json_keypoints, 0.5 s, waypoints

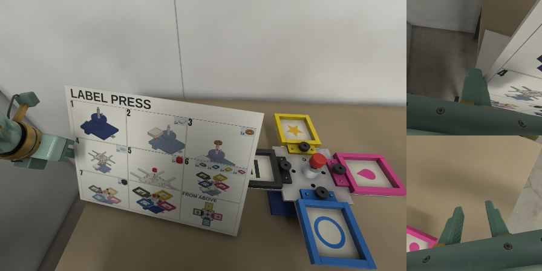R 301 -553 194, 22 -32 -92, -82 -58 1, 36. L 411 347 116, 43 -3 -90, -10 -99 -1, 0. Base. Head 4 49. Camera 167 6 493, 65 4 -76, 7 -100 0
{"right": {"points": [275.1, -514.7, 304.6, 323.8, -536.8, 193.6, 278.2, -568.9, 194.0]}, "left": {"points": [358.9, 351.2, 224.3, 409.7, 337.4, 116.0, 411.8, 357.3, 116.3]}, "base": [0.0, 0.0, 0.000], "head": [0.066, 0.857]}

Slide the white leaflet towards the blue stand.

{"right": {"points": [274.9, -515.7, 304.3, 323.6, -537.6, 193.3, 278.1, -569.7, 193.7]}, "left": {"points": [355.3, 330.7, 223.7, 405.9, 315.3, 115.5, 408.1, 335.6, 115.6]}, "base": [0.0, -0.1, 0.000]}
